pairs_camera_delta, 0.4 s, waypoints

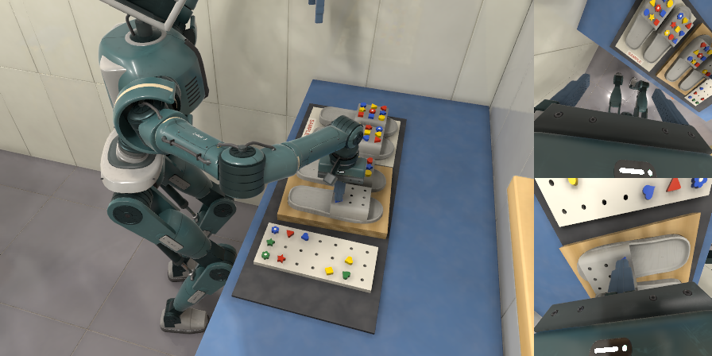R 185 44 1194, 3 71 70, -97 -15 19, 0. L 138 -481 1323, 2 71 70, 9 70 -71, 110. Base. Camera 971, -1 -71 -70

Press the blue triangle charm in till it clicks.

R: position x=-1 y=+7 z=+6 rotation rx=+0.0 ry=-0.9 rz=+0.5 grip=+1 | L: position x=+3 y=+1 z=+0 rotation rx=+0.1 ry=-0.2 rz=+0.2 | base forward=+0 left=+0 turn_left=+0.0
